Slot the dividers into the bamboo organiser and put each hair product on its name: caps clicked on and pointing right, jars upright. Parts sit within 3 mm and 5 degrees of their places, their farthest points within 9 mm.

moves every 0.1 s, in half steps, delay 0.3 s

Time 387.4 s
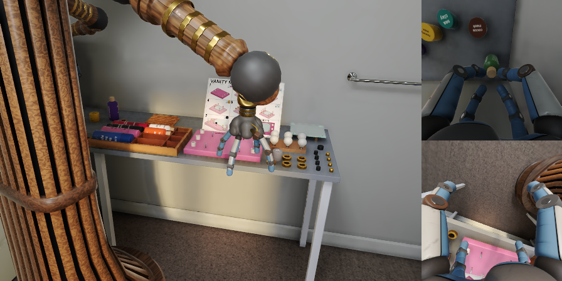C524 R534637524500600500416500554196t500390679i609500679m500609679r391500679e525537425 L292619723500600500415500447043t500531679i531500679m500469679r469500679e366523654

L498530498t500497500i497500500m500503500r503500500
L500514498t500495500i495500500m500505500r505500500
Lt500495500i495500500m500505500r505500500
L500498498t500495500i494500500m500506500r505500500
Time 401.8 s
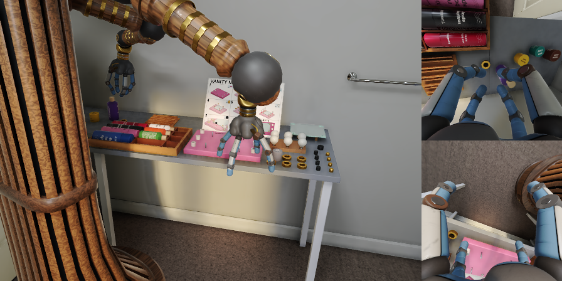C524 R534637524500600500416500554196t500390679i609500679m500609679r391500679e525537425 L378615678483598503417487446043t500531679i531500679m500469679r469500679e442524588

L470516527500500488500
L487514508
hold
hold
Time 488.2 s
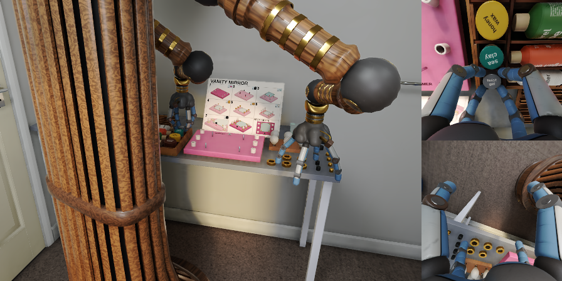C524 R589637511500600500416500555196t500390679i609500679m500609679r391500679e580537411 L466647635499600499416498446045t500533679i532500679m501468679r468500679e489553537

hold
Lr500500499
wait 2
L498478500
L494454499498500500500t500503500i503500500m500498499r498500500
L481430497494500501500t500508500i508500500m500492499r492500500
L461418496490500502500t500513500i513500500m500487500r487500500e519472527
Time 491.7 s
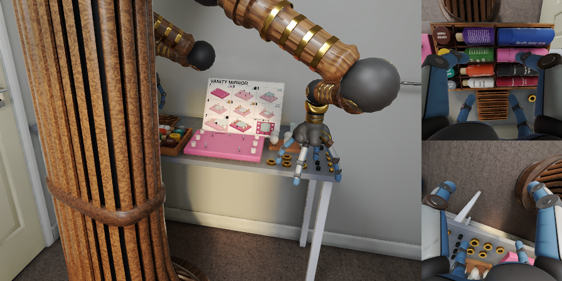C524 R589637511500600500416500555196t500390679i609500679m500609679r391500679e580537411 L423619628493598483416485448139t500581679i578500679m500422679r423500679e491547557

L491508491504500501500t500490500i488500500m500512500r512500500
L491508491504500501500t500488500i487500500m500513500r512500500
L491508493505500503500t500488500i487500500m500513500r512500500
L491508493t500487500i487500500m500513500r512500500
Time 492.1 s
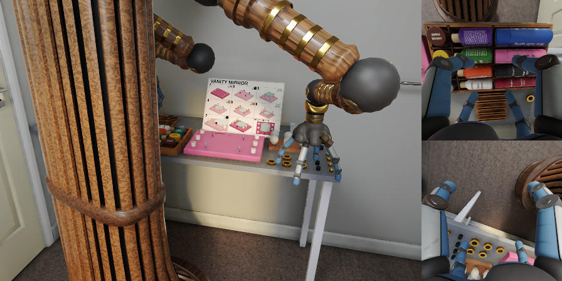C524 R589637511500600500416500555196t500390679i609500679m500609679r391500679e580537411 L421621626490599486416484448113t500571679i563500679m500438679r439500679e490549553

L491508491503500504500t500487500i487500500m500513500r513500500
L491506491505500503500t500487500i487500500m500513500r513500500
L491506493t500486499i487500499m500513499r513500499
L491508493504500501500t500486499i488500499m500507499r511500499
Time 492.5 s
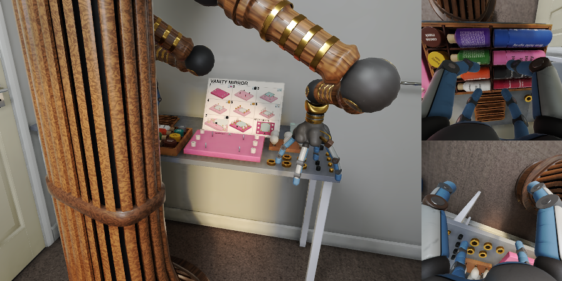C524 R589637511500600500416500555196t500390679i609500679m500609679r391500679e580537411 L420623625488599489416485447087t500558679i549500679m500452679r452500679e490550550

L491508493505502503500t500487500i494500500m500506500r506500500
L491508491t500495500i499500500m500501500r501500500
L491508491503500504500t500498499i494500498m500508498r506500498
L491508493505500503500t500497500i498500500m500503500r502500500
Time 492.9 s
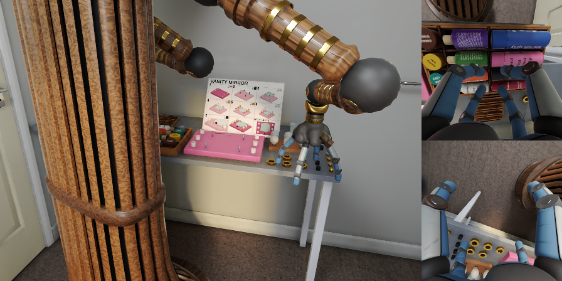C524 R589637511500600500416500555196t500390679i609500679m500609679r391500679e580537411 L418625624486599492417484447051t500538679i532500679m500468679r468500679e489552546

L493508493504500501500t500497499i497500499m500503499r502500499
L491508491504500501500t500494498i494500497m500506497r506500497
L491506491505500503500t500501500i501500500m500499500r499500500
L491506493t500498499i496500499m500504499r503500499
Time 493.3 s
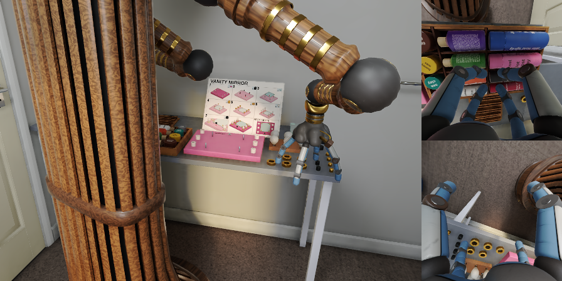C524 R589637511500600500416500555196t500390679i609500679m500609679r391500679e580537412 L417626622484599495417484447039t500531678i527500678m500473678r473500678e489553542

L491508493503500504500t500495498i493500497m500508497r507500497
L491508493505502503500t500491496i488500494m500512494r512500494
L491508491505502503500t500502502i505500503m500494503r495500503
L491508491504500501500
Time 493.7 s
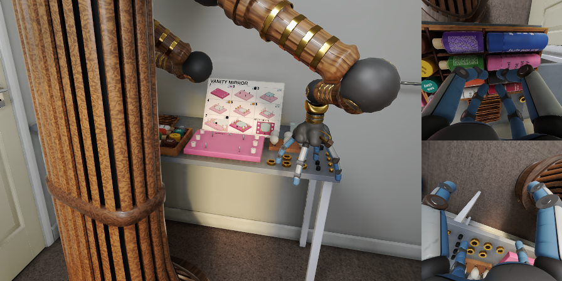C524 R589637511500600500416500555196t500390679i609500679m500609679r391500679e580537412 L415628621482598498417484447034t500529678i525500677m500475677r475500677e488554538

L493508493504500501500i510500505m500490505
L491508493503500504500t500501501i504500501
L491510493503500504500
L493510493m500499500
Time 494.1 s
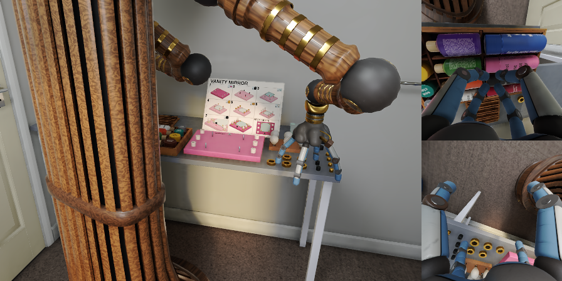C524 R589637511500600500416500555196t500390679i609500679m500609679r391500679e580537412 L414630619480598501417483447026t500525677i521500676m500479676r479500676e487555534

L493510493502500502500
L493512495504500501500
L495512497e501496492
L495510497
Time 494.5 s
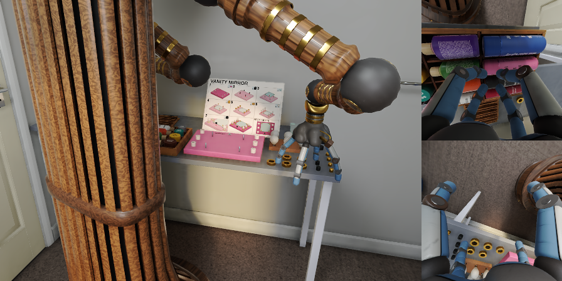C524 R589637511500600500416500555196t500390679i609500679m500609679r391500679e580537412 L412632618478597503417483446035t500528679i527500679m500473679r473500679e486556531

L496510499
L496512499
L498512498
L498512500
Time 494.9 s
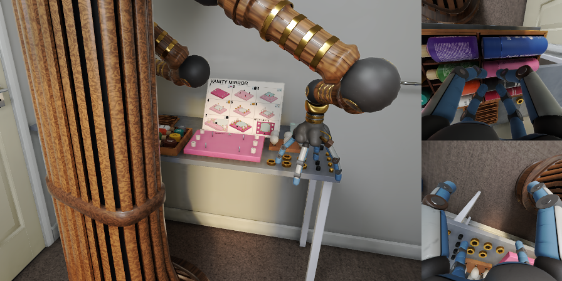C524 R589637511500600500416500555196t500390679i609500679m500609679r391500679e580537412 L411634617477597505417483446036t500528679i528500679m500472679r473500679e486556529

L498510500
L498510498
L498512498
L496512499
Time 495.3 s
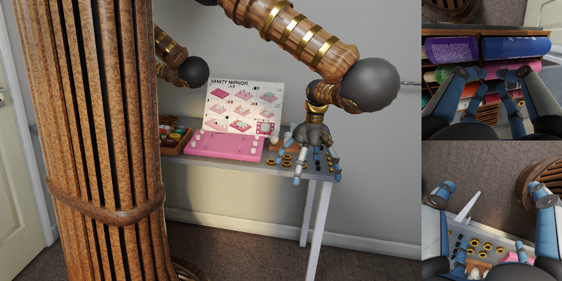C524 R589637511500600500416500555196t500390679i609500679m500609679r391500679e580537412 L411637617477597505417483446036t500528679i528500679m500472679r473500679e485557529

hold
hold
L498500500
hold
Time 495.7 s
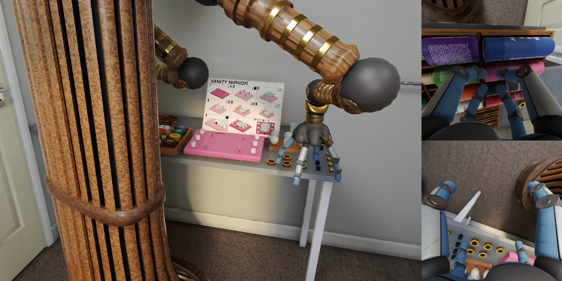C524 R589637511500600500416500555196t500390679i609500679m500609679r391500679e580537412 L411640617477597505417483446036t500528679i528500679m500472679r473500679e485557528

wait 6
L498506498
L500512500
L500516500
L498514500
L496508501
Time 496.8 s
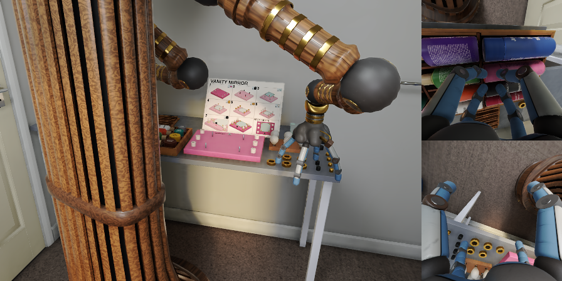C524 R589637511500600500416500555196t500390679i609500679m500609679r391500679e580537412 L411640617477597505417483446036t500528679i528500679m500472679r473500679e485558528

L494502499
L494500499
hold
L496500499
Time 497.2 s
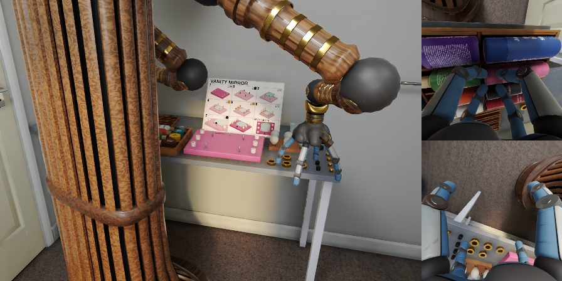C524 R589637511500600500416500555196t500390679i609500679m500609679r391500679e580537412 L411644617477597505417483446036t500528679i528500679m500472679r473500679e484558528

hold
hold
L496500501500500502500m500502499
hold
L498500498500500500500
